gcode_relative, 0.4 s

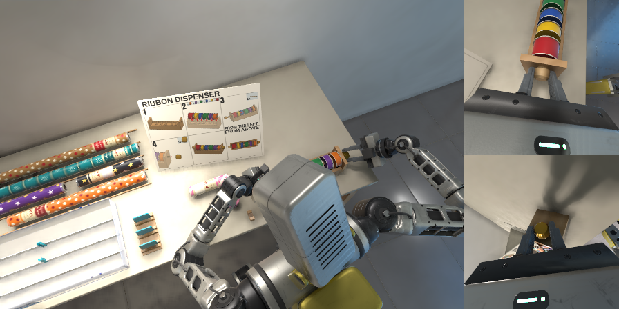R 278 -410 62, 51 48 -71, -85 17 -50, 29. L 338 -115 60, -5 -73 -68, -97 19 -13, 28. Base. Camera 33 197 1145, 40 -21 -90, -53 -85 -4

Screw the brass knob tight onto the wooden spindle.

T1 G91 G1 X2.4 Y-0.2 Z0.0 A9.2 B36.6 C3.2 S20.1
T2 G91 G1 X-1.0 Y0.1 Z-1.0 A-5.2 B-25.2 C1.0 S19.7
